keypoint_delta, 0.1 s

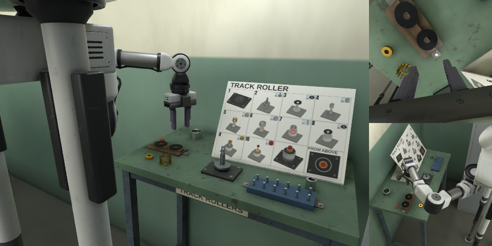R -14 270 879, 0 100 1, 83 -1 55, 47. Base. Camera 387, 0 29 96, 100 0 0

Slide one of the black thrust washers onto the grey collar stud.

R485514519477500479525500521
